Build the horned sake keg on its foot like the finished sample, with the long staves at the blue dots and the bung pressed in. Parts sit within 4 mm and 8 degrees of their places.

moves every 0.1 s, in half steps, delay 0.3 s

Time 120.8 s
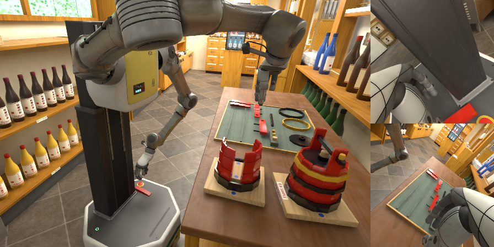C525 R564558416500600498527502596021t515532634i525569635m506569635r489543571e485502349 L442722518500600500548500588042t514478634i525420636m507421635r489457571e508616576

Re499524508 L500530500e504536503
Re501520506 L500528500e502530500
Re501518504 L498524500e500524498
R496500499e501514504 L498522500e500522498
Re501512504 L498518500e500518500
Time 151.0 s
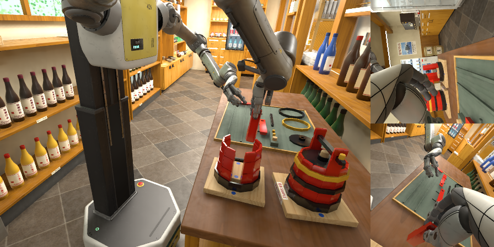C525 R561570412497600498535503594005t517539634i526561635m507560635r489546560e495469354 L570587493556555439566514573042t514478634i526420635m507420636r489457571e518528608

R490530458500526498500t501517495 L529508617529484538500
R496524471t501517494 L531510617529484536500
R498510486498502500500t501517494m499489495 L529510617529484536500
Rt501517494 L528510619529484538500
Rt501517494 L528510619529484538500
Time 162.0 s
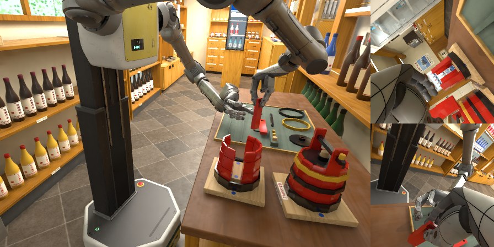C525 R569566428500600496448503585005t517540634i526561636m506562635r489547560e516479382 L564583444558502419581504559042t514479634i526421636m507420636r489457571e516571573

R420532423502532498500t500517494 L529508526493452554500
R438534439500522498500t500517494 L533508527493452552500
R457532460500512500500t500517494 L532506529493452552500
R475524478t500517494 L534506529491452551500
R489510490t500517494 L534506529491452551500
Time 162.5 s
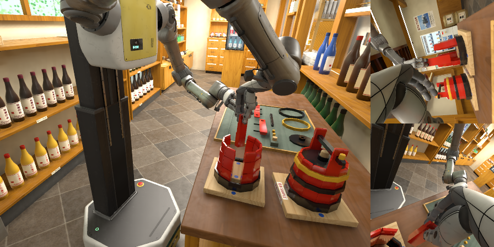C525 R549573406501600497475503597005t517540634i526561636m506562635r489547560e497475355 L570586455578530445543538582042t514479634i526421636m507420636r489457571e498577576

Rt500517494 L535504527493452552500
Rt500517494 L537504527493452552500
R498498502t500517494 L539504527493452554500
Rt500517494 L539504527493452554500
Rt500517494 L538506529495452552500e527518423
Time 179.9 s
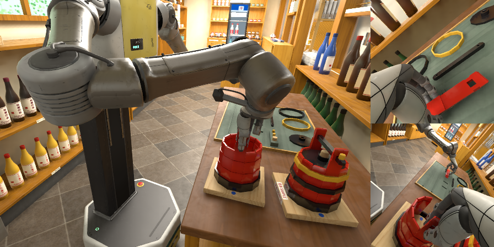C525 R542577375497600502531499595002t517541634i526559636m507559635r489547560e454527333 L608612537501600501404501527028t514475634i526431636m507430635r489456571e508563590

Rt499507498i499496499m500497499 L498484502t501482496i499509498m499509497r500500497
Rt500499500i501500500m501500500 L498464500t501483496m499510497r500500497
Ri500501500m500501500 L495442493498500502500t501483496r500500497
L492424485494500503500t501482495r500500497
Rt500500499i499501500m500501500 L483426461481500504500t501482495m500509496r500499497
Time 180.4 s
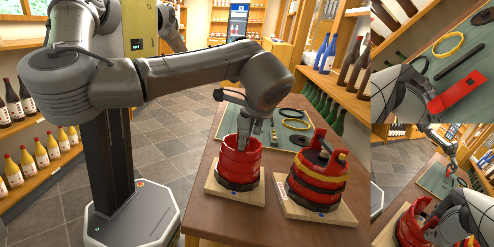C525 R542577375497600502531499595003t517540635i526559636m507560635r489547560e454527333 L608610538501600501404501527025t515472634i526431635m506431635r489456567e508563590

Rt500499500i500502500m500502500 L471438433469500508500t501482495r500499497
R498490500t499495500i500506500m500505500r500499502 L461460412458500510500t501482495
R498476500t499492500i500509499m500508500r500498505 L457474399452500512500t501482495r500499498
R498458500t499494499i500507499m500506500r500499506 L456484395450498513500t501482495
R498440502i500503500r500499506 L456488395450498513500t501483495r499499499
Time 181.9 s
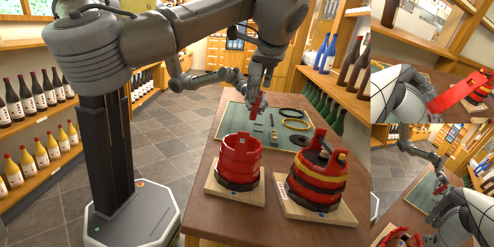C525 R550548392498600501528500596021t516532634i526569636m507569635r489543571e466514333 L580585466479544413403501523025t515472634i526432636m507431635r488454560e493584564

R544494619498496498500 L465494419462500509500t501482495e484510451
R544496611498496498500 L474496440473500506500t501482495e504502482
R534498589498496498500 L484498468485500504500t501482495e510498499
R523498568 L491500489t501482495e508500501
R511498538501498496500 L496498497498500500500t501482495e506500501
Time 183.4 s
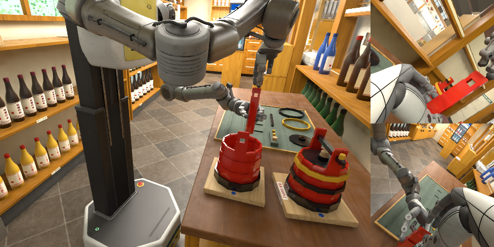C525 R567550436499600496523504597021t516533634i526569636m507569635r489543571e499516359 L568582438478500402402500522025t515472634i526432636m507431635r488454560e484591545

R496540499t500503500i500494499m500496500 Lt500482495
R498538500t501504500i500494500m500495500 Lt500482495
R498524500m500495500 Lt500482495
Rt500503500i500495500m500495500 Lt500482495
R498500500t500503501i500494500m500495500 Lt500482495
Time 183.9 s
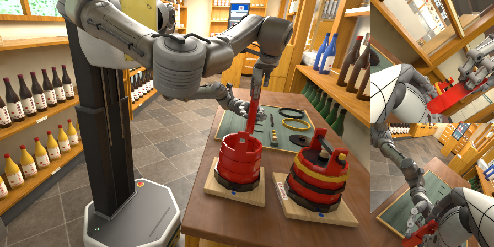C525 R567562436499600495524505597016t516534634i526565635m507567635r489543571e497523359 L568582438478500402402500522025t515472634i526432636m507431635r488454560e484591545

Rt500503501i500494500m500495500 Lt500482495
Rt501504500i500495500m500495500 Lt500482495
Rt500503499i499498499m500499499 Lt500484496i499507498m500508497
Rt501510497i498495498m500497498r500501499 Lt500493499i500503499m500504499
Rt502516494i498493496m499495496r500500497 Lt500501500i500499500m499500500
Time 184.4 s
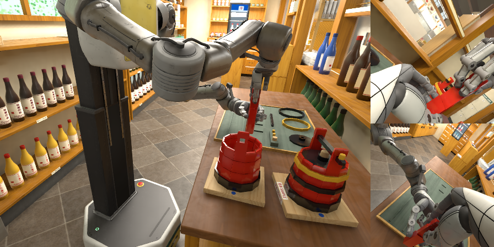C525 R567564436499600495524505597005t516538635i526558636m507559636r489543571e497525360 L568582438478500402402500522025t515472634i526432636m507431635r488454560e484591545

Rt502519493i498490496m499493496r500500497 Lm500499500
Rt502517493r500500497 Li500499500
Rt501517494m500492497r500500497 Lt500500499i500499500m500499500
Rt501517494r500500497 Lt500501500i500498500m500498500
Rt501517494r500501497 Lt499505500i500494500m500493500r500501502
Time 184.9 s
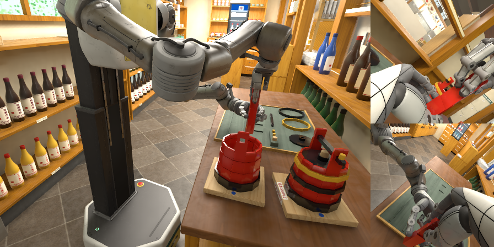C525 R567564436499600495524505597002t517540634i526558636m506559635r489543568e497525360 L568582437478500402402500522028t514474634i526430636m507430636r488454560e484591545

Rt501517494r500501497 Lt499507500i500491500m500491500r500501505
Rt501517494r500501497 Lt499505500r501503507
Rt501517494 Lt500501500m500497500r501502507
Rt501517494r500501498 Lt500498500r500501506
Rt501517494
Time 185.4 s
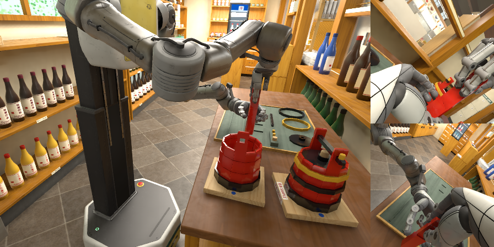C525 R567564436499600495524505597002t517540634i526558636m507558635r489544563e497525360 L568582438478500402402500522042t514480634i526422636m507422636r489455564e484591545

Rt501517494r500502499 Lt500498500r500500502
Rt501517494
R494498487t501517494 L500498514
R488498466t501517494 L504498533
R474494440500502500500t501517494e463490457 L510498558
R456488419502506500500t501517494 L514498577
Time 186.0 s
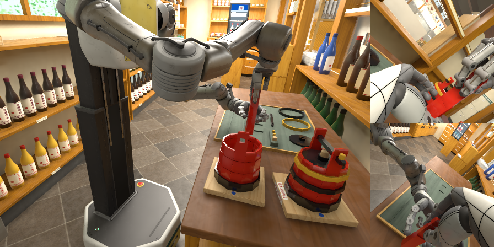C525 R567564436499600495524505597002t517540634i526558636m507558635r489547560e497525360 L568582438478500402402500522042t514478634i526420636m507420636r489457571e484591545

R446490410502508500500t501517494 L514498575
R444496410502508500500t501517494 L510496558
R456508423502506500500t501517494 L507496535
R471522446502504502500t501517494
R486520472t501517494
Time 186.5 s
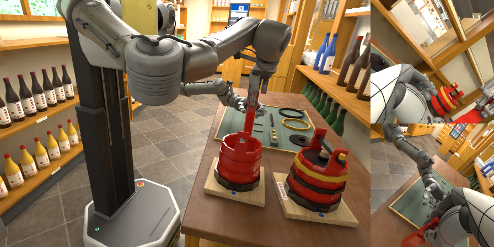C525 R559563420500600496527504596002t517540634i526558636m507558635r489547560e484523347 L572582453478500402402500522042t514478634i526420636m507420636r489457571e487587560

R495508489t501517494
Rt501517494
R498498502t501517494
Rt501517494
Rt501517494
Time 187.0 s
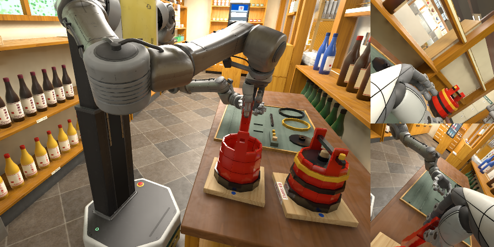C525 R552566407499600497530503595002t517540634i526558636m507558635r489547560e473525340 L573582457478500402402500522042t514478634i526420636m507420636r489457571e488585564

R496500497500500498500t501517494
R493504491504502497500t501517494
R490508483507504495500t501517494
R489510478t501517494
R491508481502502498500t501517494
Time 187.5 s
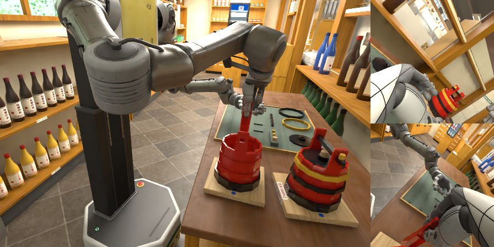C525 R552566407499600497530503595002t517540634i526558636m507558635r489547560e473525340 L573582457478500402402500522042t514478634i526420636m507420636r489457571e488585564

R495504491t501517494m499492496
Rt501517495
R498498502t501517495
Rt501517494 L498498502
Rt501517494
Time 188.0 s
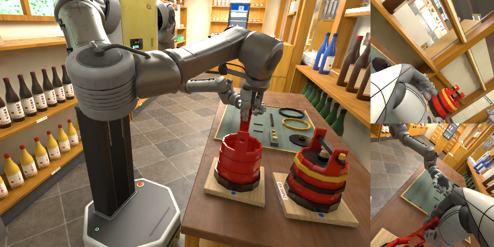C525 R551569403502600501532499595002t517540634i526558636m507558635r489547560e468527338 L573582457478500402402500522042t514478634i526420636m507420636r489457571e488585564

Rt501517494
R498500498t501517494
R497502494498498502500t501517494
R495506491t501517494
R495510491t501517494
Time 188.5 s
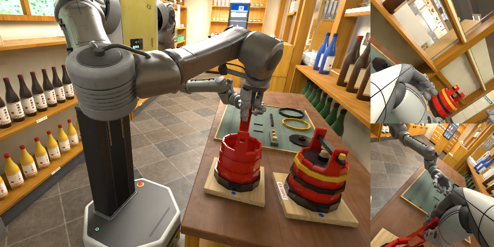C525 R551569403502600501532499595002t517540634i526558636m507558635r489547560e468527338 L573582457478500402402500522042t514478634i526420636m507420636r489457571e488585564

R497512496t501517494
R496512499t501517494
R498514502t501517494
R498516502t501517494
R498520500t501517494
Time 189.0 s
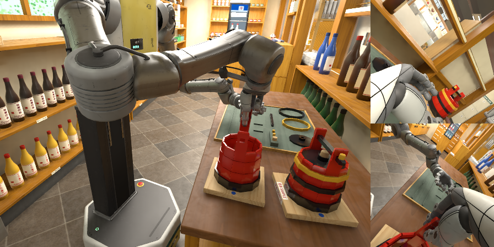C525 R550571401501600500532500595002t517540634i526558636m507558635r489547560e467527338 L573582457478500402402500522042t514478634i526420636m507420636r489457571e488585564

R498522500t501517494
R498514502t500517494
R498504502t500517494
Rt500517494
Rt500517494
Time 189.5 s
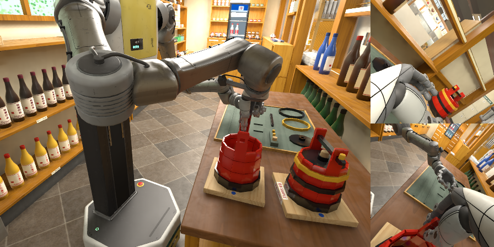C525 R550576401501600500532500595002t517540634i526558636m507558635r489547560e466530339 L573582457478500402402500522042t514478634i526420636m507420636r489457571e488585564

Rt500517494
Rt500517494 Lt499504501i500494500m500499500
Rt500517494 Lt497520501i501475497m500485499r500499509
Rt500517494 Lt494539495i500455487m500464493r498485534
Rt500517494 Lt494548485i499452480m500450483r497442548
Rt500517494 Lt495539481i498469484m500458481r499408527
Rt500517494 Li499482487r501421500
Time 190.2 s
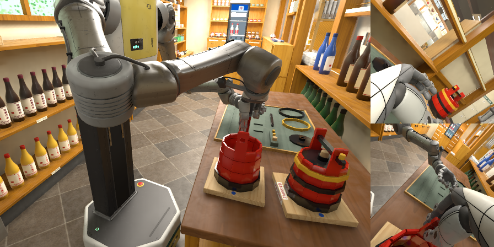C525 R550577401501600500532500595002t517540634i526558636m507558635r489547560e466530339 L573582457478500402402500522056t513485635i526410636m507416636r489457574e488585564

Rt500517494 Lm500488491r502459487
Rt500517494 Lr501486491
Rt500517494 Li500499499
Rt500517494 Lt500502497
Rt500515495i498492497m499493496 Lt500500499i500501501m499501501r500500501
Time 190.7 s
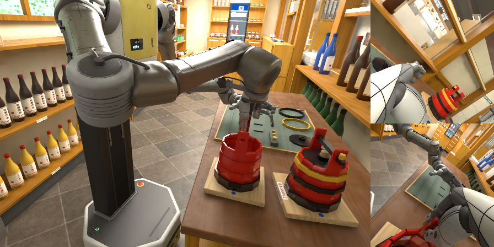C525 R550577401501600500532500595002t517540634i526558636m507558635r489547560e466530339 L573582457478500402402500522104t506533622i525359612m507360615r488361612e488585564

Rt500507498i499496499m499497499 L509500509504502497500t500496502i500504504m499505504r500504505
Rt500499500i500501500m501500500 L523504523511504493500t501494504i500507508m500508508r500508508
Rm500501500 L543506540520508489500t500495504i500509509m500505505r500506505
L559510554529510482500t500496505i500505504m500505504r500506505
Rt500500499i500501500m500501500 L574512566535514479500m500501500r500505504
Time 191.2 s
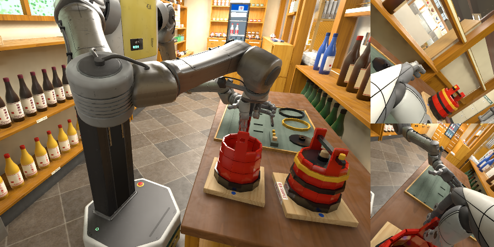C525 R550577401501600500532500595003t517540635i526558636m507559635r489547560e466530339 L573582458477501403403501523104t506537616i525359613m506359614r488358610e489585565

Rt500499500i500502500m500502500 L583514576540514475500t500495502i500503502m500503502
R498486500t499495500i500506500m500506500r500499502 L586512578542516473500t500501500i500502502m500501502
R496466499t499492500i500509500m500508500r500498505 L584510578542516473500t500499500i500500499m500499500
R496442499500502500500t499495500r500499506 L585508576542516473500t499494504i500502501m500501500
R496422497502502500500r500499506 L585508576542514473500t500501501i500500501m500502502
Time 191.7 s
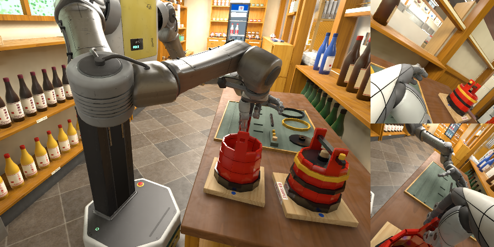C525 R550577401501600500532500595007t516538634i526560636m507561636r489547560e466530339 L590587473471531410406509534104t506530623i525367621m506366620r488368619e507574576

R493424481511512506500t500501500r500499505 L585506576544514474500t499498500i500501501m500502501
R484438457524526513500r500498504 L585506576544514474500t500505497i500499500m500501501r500499499
R478464442534534517500 L583504572544516474500t500502499
R478482439536536517500 L581504570544516474500
R478494439536538519500r500500501 L583502574544514474500
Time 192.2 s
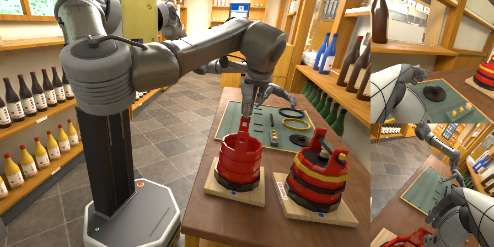C525 R550562400500600503535498593021t515531635i526569636m507569636r489545569e466523336 L613592494471568433415514551104t507528625i525369622m506368622r488368619e528558579

R478496439536538519500e440504484 L583502576542514473500r500500501
R476498440534538519500 L581502573542516471500
R476498440534538517500 L581502572544516472500
R474504440536536517500 L570516564540512475500r500501500
R474508442536536517500 L556534550531510480500
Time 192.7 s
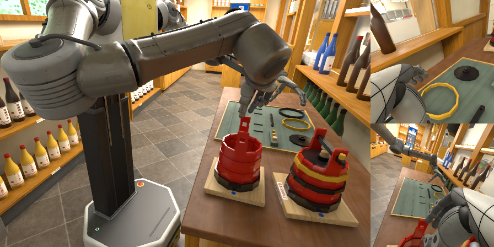C525 R544556386490593536566479573021t516532634i526569636m507569636r489543571e449523330 L637594516483593468427510568104t506530624i525368622m506368622r488367618e544544574

R474516442534538519500 L534546529520506487500
R476524442534538519500 L513546510
R473534444534536517500 L500532500504500497500
R473544446534536517500 L496512499502500498500
R473556446536536517500e458526510
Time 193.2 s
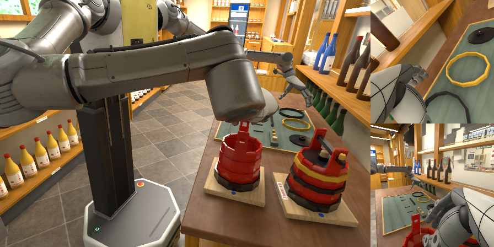C525 R538557371494575566589474537021t516532634i526569636m507569636r489543571e432526328 L655601532499600498436501577104t506530624i525368622m506368622r488368619e555537562

R473568446536538519500e462534515
R473576446534538519500e465542519
R474578452534536517500e471544522
R483580476528532514500
R493580505523526511500
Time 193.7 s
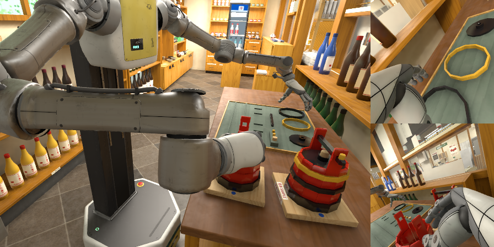C525 R532570357511550586599484497021t516532634i526569636m507569636r489543571e418533331 L655605532500600500437500577104t506530624i525368622m506368622r488368619e556538560

R504566531513514508500
R510550546
R514536548500502500500
R510528542
R506516527
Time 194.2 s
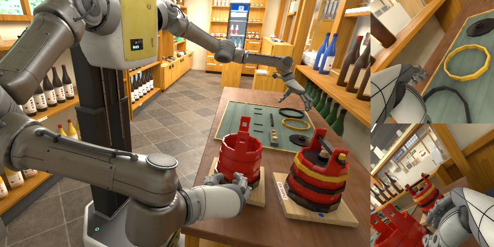C525 R530589353528531591595500470021t516532634i526569636m507569636r489543571e413545337 L655605532500600500437500577104t506530624i525368622m506368622r488368619e555538560

hold
hold
R498498502
hold
L498512502498496498500
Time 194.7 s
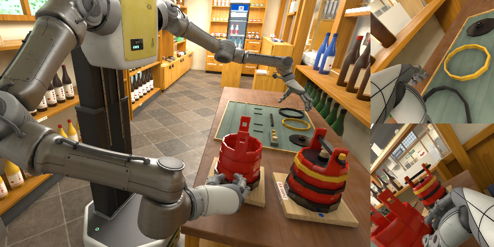C525 R533596362529531591595500469021t516532634i526569636m507569636r489543571e415550340 L655605532500600500437500577104t506530624i525368622m506368622r488368619e556538560

L498528502498490498500
L498540502498488498500
L498538502498490498500
L498532502
L496526501500498498500
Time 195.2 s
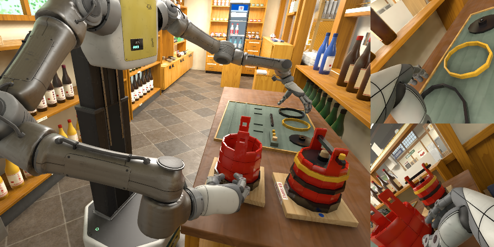C525 R533596362529531591595500469021t516532634i526569636m507569636r489543571e414550340 L655610532501600499433502574104t506530624i525368622m506368622r488368619e555540559

L496514499
hold
hold
Li500502501
Lt501494503i500505504m500504504r500504503
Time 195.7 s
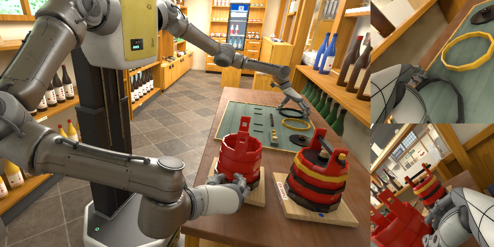C525 R533596362529531591595500469021t516532634i526569636m507569636r489543571e414550340 L655617532502600499431503572104t506531623i525368622m506368622r488368619e555542556

Lt501490503i500508506m500507506r500507506
Lt502487505i500510507m500510507r500510507
Lt500496503i500507504m500511507r500511507
Lt499501500i500505502m500502500r500502501
L496506501t499497501i500505501r500502501
Lt499495502i500505502m500504500r500501500
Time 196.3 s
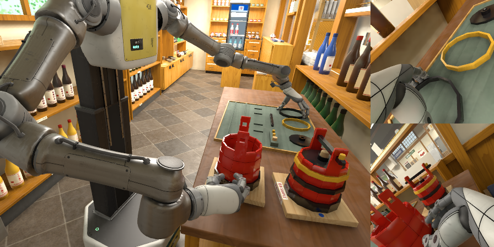C525 R533596362529531591595500469021t516532634i526569636m507569636r489543571e415550340 L655616533502600499431502572104t507527623i525373627m506373627r488374624e555542556

Lt499493504
Lt499493503i499507503m500505502r500503501
Lt499491504
Lt499490504i499507503m500503501
Lt499488505
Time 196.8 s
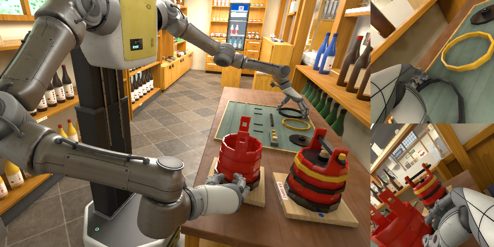C525 R533596362529531591595500469021t516532634i526569636m507569636r489543571e415550340 L655616533503600499431503572104t507527626i525377628m506376628r488377626e555542555

Lt499487505i500507503
Lt499486506m500504502r501503501
Lt499485506i499508503
Lt499484506i499509503
Lt499483506m501505501r500503501
L496504501t499482507i499510503r500504501
L496500501t499480507m500506501
Lt499479508i499511504
L496500501t499478508
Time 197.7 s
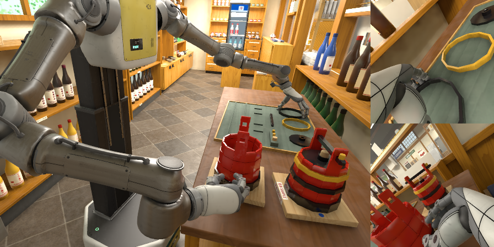C525 R533596362529531591595500469021t516532634i526569636m507569636r489543571e415550340 L656616532503600498430503572104t507526626i525378629m506377629r489378626e555542556

L496488499t498477508i499512504r500504502
L492470497t498476508m500506502r500505502
L482450481500498500500t498476508i499514505r500506502
L463436459500496500500t498475508m500507502r500507502e468506560
L446430434498494500500t498474508i499515505e466506560
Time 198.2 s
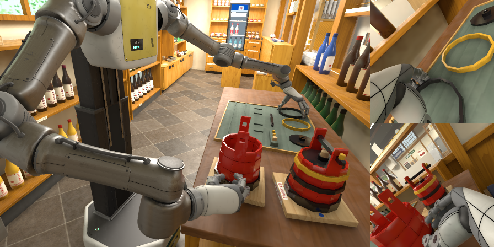C525 R533596362529531591595500469021t516532634i526569636m507569636r489543571e415550340 L655615532502600499431503572104t507525626i525378629m506378629r488378626e554542557

L440428423498492500500t498473508
L438428419500492500500t498472508i499516505m500508501r501507502
L439426417500492502500t498471508i499517505r501508503
L439426417498494502500t498470508i499518505
L439424417498494502500t498469508i499519505m500509502r501509503
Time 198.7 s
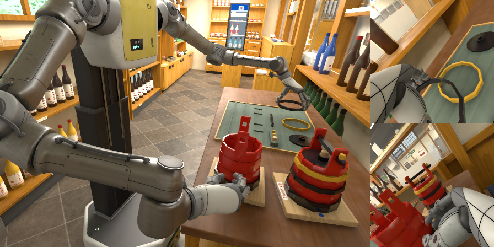C525 R533596362529531591595500469021t516532634i526569636m507569636r489543571e414550340 L644598518503600499427503568104t507524627i525378629m506378629r488378626e546544572

L436426419500492502500t497469508m500510502r501510503
L437428417500492502500t497468508i498520506r500511503
L435432413500492502500t497467509i498521506
L435438411500492502500t497466509m500511502
L433446410500492500500t497464509i499522506r501511503
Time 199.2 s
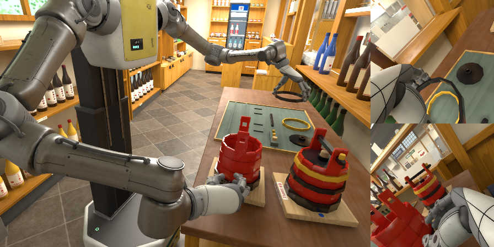C525 R533596362529531591595500469021t516532634i526569636m507569636r489543571e415550340 L628579496503600499422502562104t507523627i525378629m507377629r488378627e544545573

L430452408500492500500t497462509
L428458406500492502500t497461509i498523506m500511502
L428464406500492502500t497460509
L426472403500492502500t497459509i498524506m499512502r501512504
L425478401500492502500t497458509i498525506
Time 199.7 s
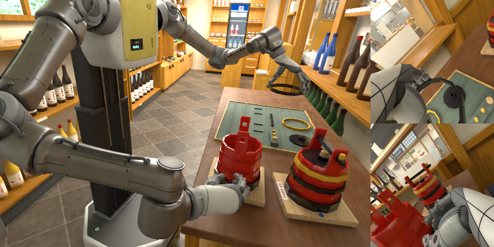C525 R533596362529531591595500469021t516532634i526569636m507569636r489543571e415550340 L610564472503600499417503556104t507524627i526378629m507378629r488378627e549547561

L426486403500492500500t497457508m500513502r501513504
L426492403500492500500t497456508i498526506r501514504
L424494403500492502500t497456508i498527506m500514502
L425496401500492502500t497456508r501515504
L424498403500492500500t497456508
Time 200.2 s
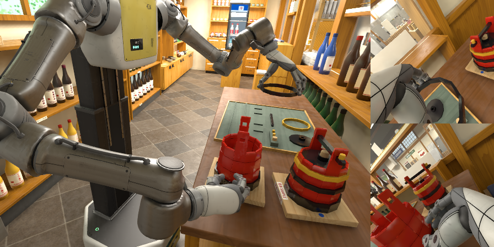C525 R533596362529531591595500469021t516532634i526569636m507569636r489543571e415550340 L591559446502600499413502549104t507523627i525378629m507378629r488378627e554551538

L424500403500490500500t497456508
L424500403500490502500t497456508e478492392
L424498403500492502500t497456508e489470400
L424496403500492500500t497456508e508442410
L426498403500492500500t497456508e517420416
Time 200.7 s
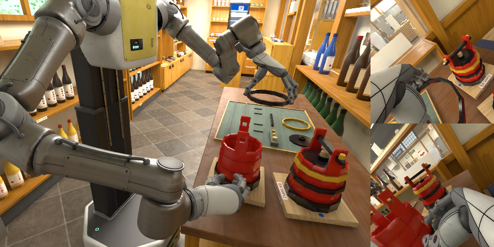C525 R533596362529531591595500469021t516532634i526569636m507569636r489543571e415550340 L571559419501600500409501541104t507523627i525378629m507378629r488378627e550553509

L429498410498492500500t497456508e513412417
L434498418498492502500t497457508e504416422
L450506439498494502500t496457508r502515504e500432439
L469516463498496502500t496457508i498526506e499456464
L486514484t496457508r501516504e500478484
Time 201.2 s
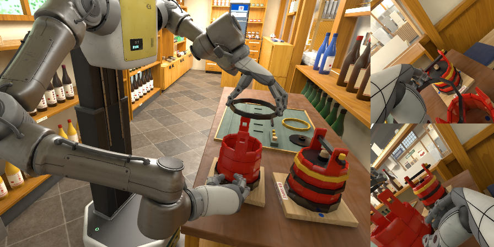C525 R533596362529531591595500469021t516532634i526569636m507569636r489543571e415550340 L551559393502600500406501533104t507523627i525378629m507378629r488378627e551538484

Lt496457508
Lt496457508
L499498504500500500500t496457508m499513502
Lt496457508r502516504
L497500504t496457508
